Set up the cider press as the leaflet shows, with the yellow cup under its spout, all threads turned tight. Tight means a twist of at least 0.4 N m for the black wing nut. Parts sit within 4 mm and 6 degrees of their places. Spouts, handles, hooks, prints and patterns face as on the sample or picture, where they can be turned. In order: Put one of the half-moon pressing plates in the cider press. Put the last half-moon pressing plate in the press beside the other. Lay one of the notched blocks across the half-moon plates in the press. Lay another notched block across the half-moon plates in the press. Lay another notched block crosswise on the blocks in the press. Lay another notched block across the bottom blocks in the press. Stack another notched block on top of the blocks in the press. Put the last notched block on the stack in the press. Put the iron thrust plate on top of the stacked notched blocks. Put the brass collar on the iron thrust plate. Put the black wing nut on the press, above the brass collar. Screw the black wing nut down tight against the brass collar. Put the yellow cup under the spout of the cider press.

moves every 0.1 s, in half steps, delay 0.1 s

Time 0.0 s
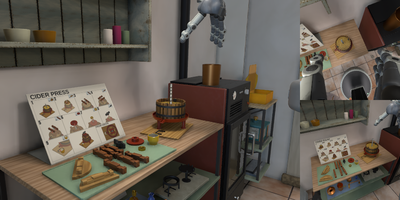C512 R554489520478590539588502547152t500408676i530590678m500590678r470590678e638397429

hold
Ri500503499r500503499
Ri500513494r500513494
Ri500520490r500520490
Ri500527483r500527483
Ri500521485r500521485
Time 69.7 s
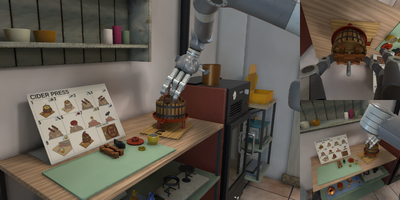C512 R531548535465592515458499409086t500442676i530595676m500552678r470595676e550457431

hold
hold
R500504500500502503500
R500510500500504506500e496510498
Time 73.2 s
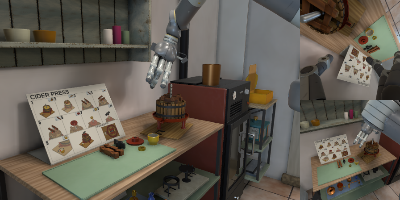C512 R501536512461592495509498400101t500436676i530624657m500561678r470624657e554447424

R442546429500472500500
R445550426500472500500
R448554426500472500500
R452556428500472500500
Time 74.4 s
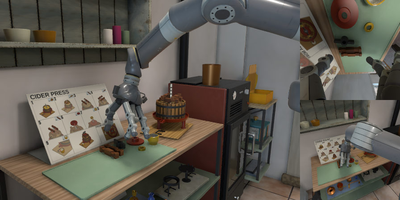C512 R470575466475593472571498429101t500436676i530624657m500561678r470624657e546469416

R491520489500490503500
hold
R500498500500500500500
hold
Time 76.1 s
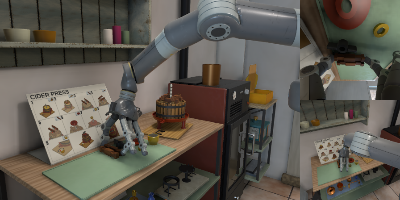C512 R468587464476593471575499434087t500442676i530620661m500552678r470621661e543479418

R500492500i500492506r500493505
R500482500i500492505r500494504
R500470500i500492505r500495503
R500462500i500492505r500495503
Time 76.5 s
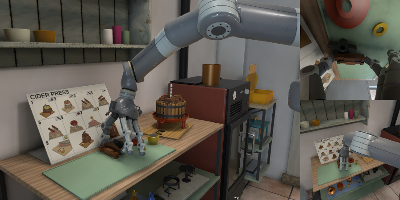C512 R468585464476593471575499434086t500442676i530611668m500552678r470610668e544478418

R500458500i500492505r500494503
R500460500i500492505r500494503
R501476502i500493504r500494503
R501492502r500494503
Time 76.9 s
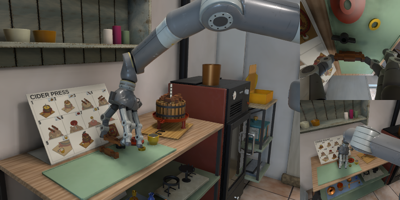C512 R468577464476593471575499434086t500442676i530601674m500552678r470603672e545473417

hold
Ri500499500r500495502
R503496503
R511480519500498500500
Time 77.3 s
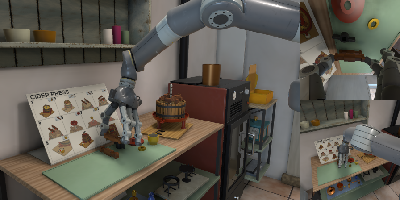C512 R468576464476593471575499434086t500442676i530596676m500552678r470597675e545472417

R523460539500496500500t500516499i500498500
R538446557500494500500
R547444567498492501500e510462539
R554448575498492501500
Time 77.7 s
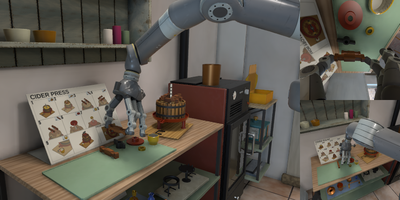C512 R473568471477593471577499436086t500443676i530594676m500552678r470595676e546466421

R558454577499492498500
R561458577499492498500
R564462577500492500500
R565466579500494500500
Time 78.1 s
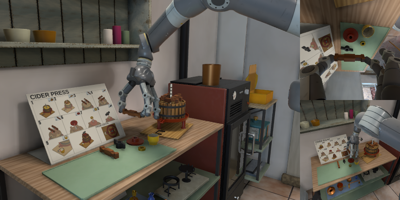C512 R485557488478592469581499441086t500443676i530594676m500552678r470595676e549458432

R564468577499494498500
R565470579499492498500e515488558
R566472580500492500500
R566474580502492499500
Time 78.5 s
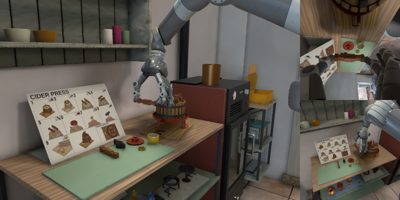C512 R500550506480592467584499446086t500443676i530594676m500552678r470595676e553453444

R566476580502492499500
R565484579500492500500
R562490576500492500500
R552496564500492500500
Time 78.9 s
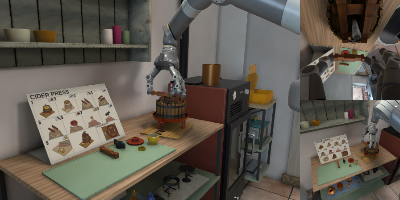C512 R515545523482593467587499451086t500443676i530594676m500552678r470595676e558451458

R536502548500494500500
R518504524
R505502506
R499498498502500499500
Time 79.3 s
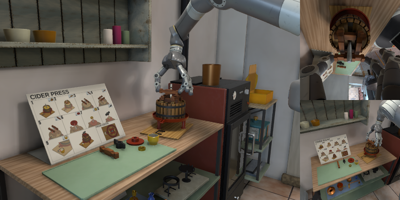C512 R523545534484592465589499455086t500443676i530594676m500552678r470595676e562452468

hold
R500502500
R500506500500502500500
R499508498502504499500
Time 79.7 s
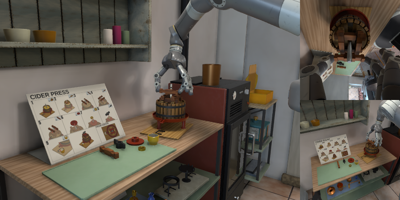C512 R523545534484593466589499455086t500443676i530594676m500552678r470595676e562452467

R499510498
R499510498
R501514502
R501516502
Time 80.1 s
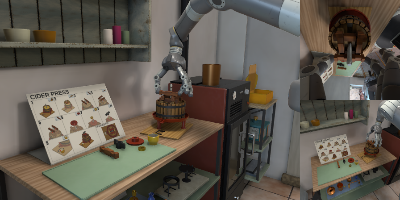C512 R523547534484593467589498453086t500443676i530594676m500552678r470595676e561453467

hold
hold
hold
Rt500513499m500482498
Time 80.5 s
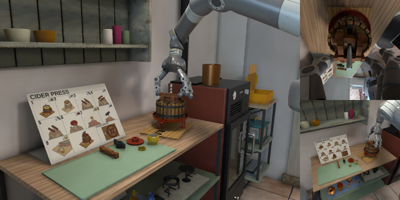C512 R523549534484593467588498453086t500442676i530594676m500552678r470595676e561454467

Rt500504500m500494500
Rt500499500m500501500
Rt500498500m500502500
Rt500497501m500503500
Rt500497501
Rt500497500i500502499m500502500r500502499
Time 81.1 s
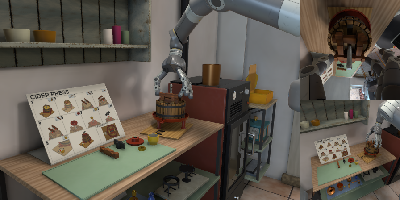C512 R523550534484593467588498453093t500439676i530594676m500556678r470595676e561454467

Rt500495500i500514493m500509500r500514492
Rt500495499i500517491r500517491
Ri500520488r500516490
R500498500t500499500i500514490r500514490
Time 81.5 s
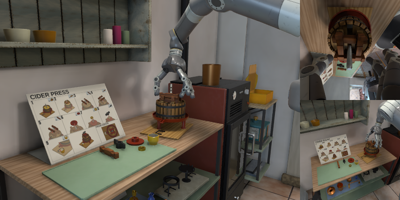C512 R523550534484593467588498453103t500436676i530605671m500562678r470606670e561454467

Rt500499500i500511492r500513491
R499496498i500508494
R494484490r500506496
R484474475500504500500t500502500i500503497m500497500
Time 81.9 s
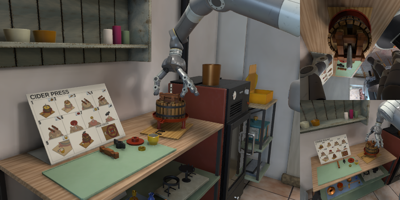C512 R523549534484593467588498453108t500433676i530622659m500564678r470622659e561454467

R462486453498508501500i500501499m500496500e485492458
R443510433497508500500t500507500i500497503m500488500r500497502
R432526424499508498500t500502500i500501500m500496500r500501499
R434526423500508500500t500508500i500496503m500489500r500500499
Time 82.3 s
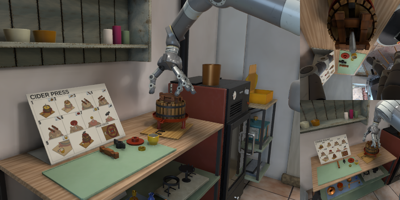C512 R515547524482593467586498449100t500436676i530624658m500559678r470622659e558452459

R436526423500508500500t500499500i500501499m500505500r500503497
R436530423500506500500i500504496r500505496
R436534423500506500500i500503497r500508493
R439534423501506502500i500505496r500505496e478524440
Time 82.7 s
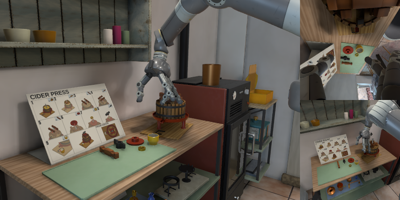C512 R500553507481593468583498444097t500438676i530621661m500558678r470619662e552455445

R439532423501506502500i500503497r500503497
R441534422500506500500i500503497
R442536420500506500500i500505496
R442538420501506502500i500503497
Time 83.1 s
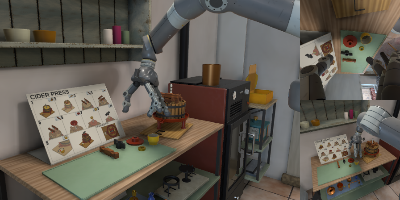C512 R486561490479593469580498440100t500437676i530620661m500561678r470624658e548460433

R442536420501508502500
R445538421500508500500i500505496e491534450
R448540424498506501500i500503497e492540451
R452542428500506503500
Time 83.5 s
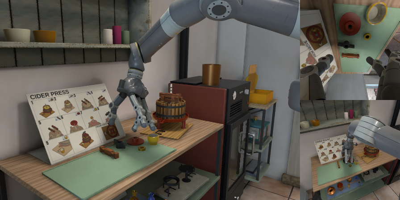C512 R474570472478593471577498436101t500437676i530620661m500561678r470625657e546467421

R462536443501508502500i500505496
R475528458500506500500i500503497
R487516479
R496506495i500505496
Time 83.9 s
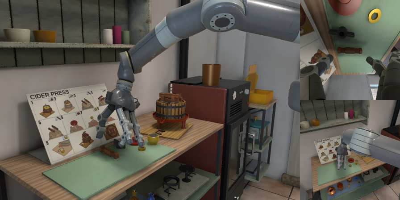C512 R465578459476593472574498432101t500437676i530621660m500561678r470625657e545474414

Ri500503497
hold
Ri500505496
Ri500505496
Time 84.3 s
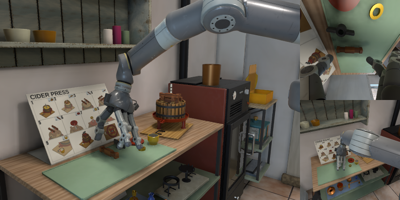C512 R464578458476593472574498432101t500437676i530619662m500561678r470625657e545475414

R503508500
R503526500i500503497
R501538502500502500500t500505500m500495500
R501538502
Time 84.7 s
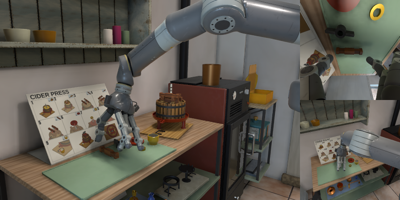C512 R465581458476593472574498432101t500437676i530624658m500561678r470625657e544476414

R500528500m500495500
R500512500m500495500
Rt500502500m500495500
Rm500499500
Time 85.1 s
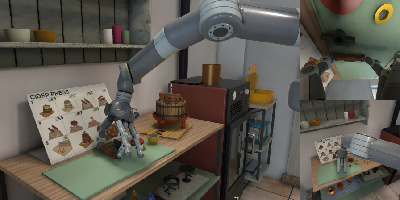C512 R465587458476593472573498432091t500441676i530625657m500555678r470625657e544480415

Rt500501500i500499501m500495500r500499501
Rt500507500i500494505m500487499r500494505
Rt500513500i500493506m500478498r500493506
Rt500515499i500492506m500478497r500492506
R500496500t500518499i500492506m500476497r500492506
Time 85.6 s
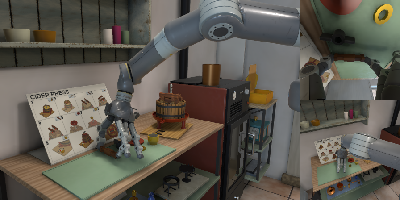C512 R465587458476593472573498432087t500441676i530620661m500552678r470620661e544480415

R500488500i500492506r500492506
R500478500i500492505r500492505
R500466500i500492505r500492505
R500458500i500492505r500492505e505482490
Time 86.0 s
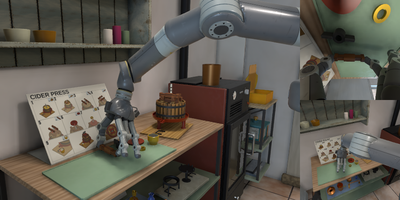C512 R465585458476593472573498432086t500442676i530611668m500552678r470611668e544478414

R503458500i500492505r500492505e505478493
R500468500i500492505r500492505e506480495
R500484500
R500498500
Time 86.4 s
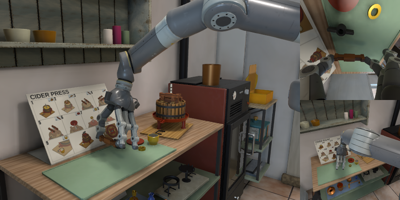C512 R465576458475593472573499432086t500442676i530601674m500552678r470601674e545473413

hold
hold
R513476512498496501500
R528454529497490503500
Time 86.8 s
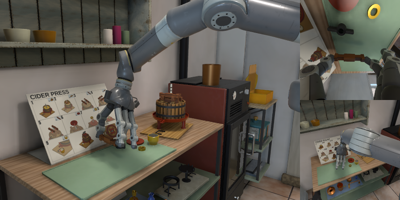C512 R465576458476593472573498432086t500442676i530598676m500552678r470598676e545473413

R543440550495490504500
R550440565495492504500
R551440572497492503500
R552442576497492503500e512462551
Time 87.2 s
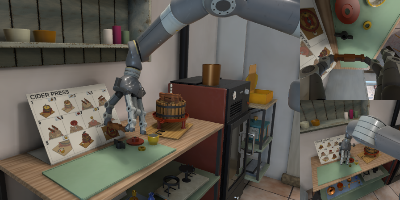C512 R474563470475591468578499437086t500442676i530598676m500552678r470598676e548460422

R554446578496494501500
R555450579497494500500
R555450579499494498500
R555450579500494500500
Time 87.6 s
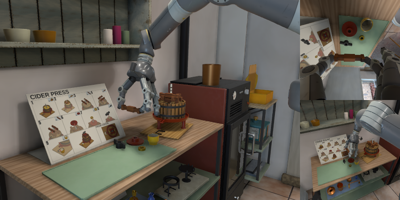C512 R485552485475590465581499441086t500442676i530598676m500552678r470598676e551454431

R555452579500494500500
R556456581
R556458581500496500500
R556458581500494500500e521492558
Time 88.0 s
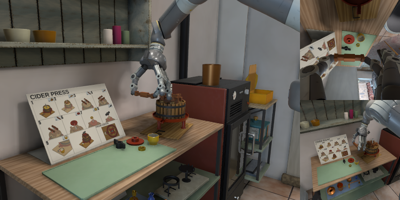C512 R497542503477590464583499444086t500442676i530598676m500552678r470598676e555448444

R556460581502494499500
R558464580502494499500
R559468581502494499500
R562474584502494499500
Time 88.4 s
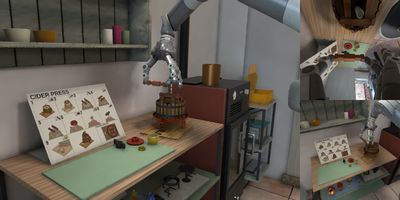C512 R510533521479591464585499448086t500442676i530598676m500552678r470598676e561446457

R562482584503494497500
R560490583503496497500
R551510569502496499500
R541530554502496499500
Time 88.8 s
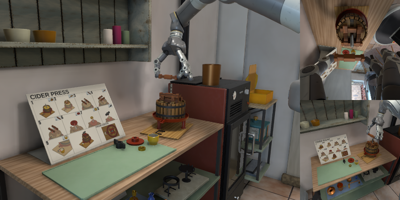C512 R524528539482592464588499452086t500442676i530598676m500552678r470598676e567447472

R523550530502496499500
R509562511503498500500
R500560497
R495546491
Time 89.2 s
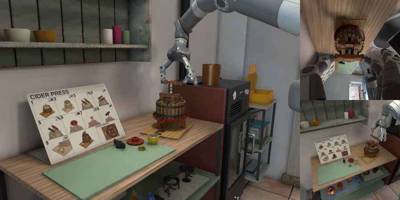C512 R530539547483592465589498454086t500442676i530598676m500552678r470598676e568454479

R495526494
hold
hold
hold
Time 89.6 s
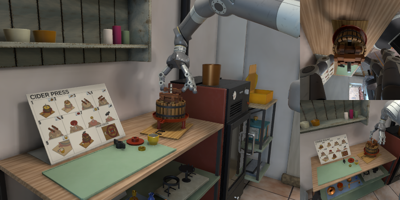C512 R529545546483592465589499454086t500442676i530598676m500552678r470598676e567456479

hold
hold
R500504500502502499500
R500508500503504497500
R500510500
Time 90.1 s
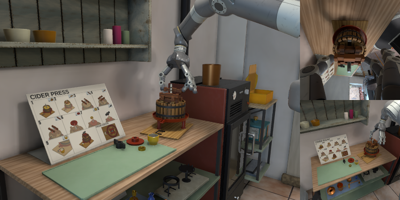C512 R529546546483593466588499453086t500442676i530598676m500552678r470598676e566456478

R500510500
R500514500
R500516500e492512499
R500512500
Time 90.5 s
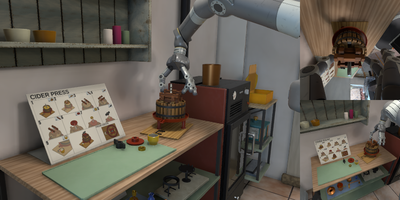C512 R529548546484593467588498452086t500442676i530598676m500552678r470598676e566457478

hold
hold
hold
R499500498500496500500
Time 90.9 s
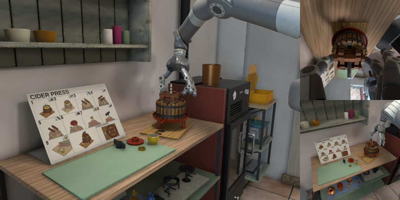C512 R529549546484593467588498452086t500442676i530598676m500552678r470598676e565458478

R499500498500492500500
R499500498500494500500
R499500498500496500500t500513499m500482498
Rt500504500m500494500
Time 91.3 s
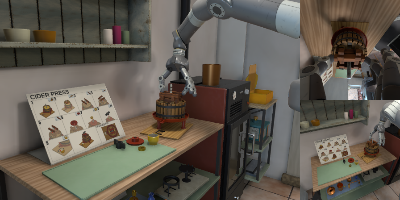C512 R529549546485593466590498456086t500442676i530598676m500552678r470598676e565459478

Rt500499500m500501500
Rt500498500m500502500
Rt500497501m500503500
Rt500497501
hold
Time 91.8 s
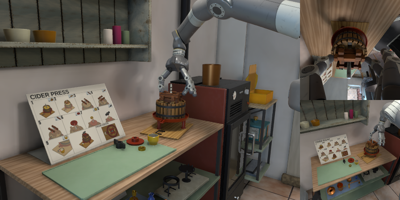C512 R529550546486593466590498457093t500439676i530598676m500555678r470598676e565459478

R500498500t500495500i500512493m500508500r500512493
Rt500494499i500516491m500509500r500516491
R500498500t500495499i500515490r500515490
R499494498t500499499i500512491r500512491
R495478491503502500500i500511491r500511491
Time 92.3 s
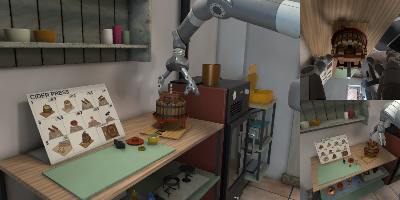C512 R529549546486593466590498457107t500434676i530612667m500564678r470612667e565459478

R489464478507504496500t500495500i500510492m500496500r500510492
R470470452512508492500t500503500m500488500
R451490431515512490500t500512500m500488500
R442510420518514487500m500488500
